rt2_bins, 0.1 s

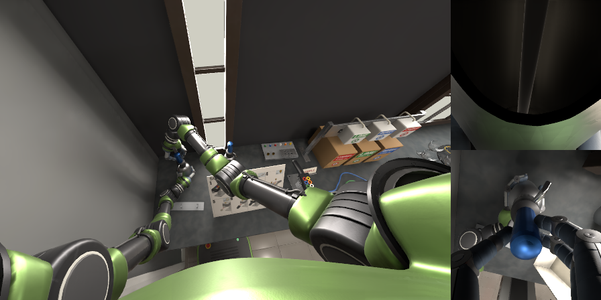R 570 175 256, 0 -1 -100, 42 -91 1, 21, tips 0 -21 144, 12 18 146, -12 17 145. L 605 168 49, 96 -16 -22, -16 -99 0, 37, tips 0 29 143, 12 -26 144, -12 -26 144. Base. Camera 104 -10 974, 54 -10 -84, -17 -99 0

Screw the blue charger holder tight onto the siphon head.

0 128 128 128 128 128 86 241 128 127 128 128 129 128 128 129 128 128 128 128 128 128 128 209 128 128 128 128 128 128 128 128 128 128 128 128
